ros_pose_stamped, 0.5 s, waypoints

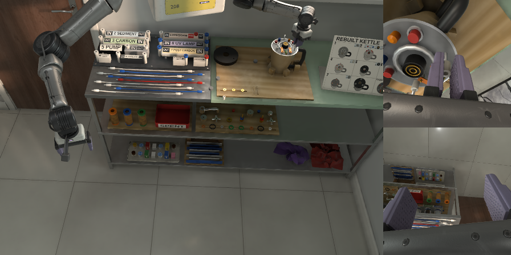R 491 -539 365, 0 0 -100, 0 -100 0, 94. L -8 636 223, 0 1 -100, 98 22 0, 12. Base. Camera 1278 -337 1456, -57 17 -80, 26 97 2
right_pose: {position: {x: 0.4905, y: -0.5395, z: 0.3648}, orientation: {x: 1.000, y: 0.000, z: 0.000, w: 0.000}}
right_gripper: {position: 0.0940}
left_pose: {position: {x: -0.0076, y: 0.6360, z: 0.2229}, orientation: {x: -0.625, y: -0.780, z: -0.004, w: 0.006}}
left_gripper: {position: 0.0124}
base: {forward: 0.0000, left: 0.0000, turn_left: 0.000}

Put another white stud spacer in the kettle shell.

right_pose: {position: {x: 0.4907, y: -0.5395, z: 0.3650}, orientation: {x: 1.000, y: 0.000, z: 0.000, w: 0.000}}
left_pose: {position: {x: -0.0076, y: 0.6360, z: 0.2109}, orientation: {x: -0.625, y: -0.780, z: 0.000, w: 0.001}}
left_gripper: {position: 0.0099}
base: {forward: 0.0000, left: -0.0001, turn_left: 0.000}
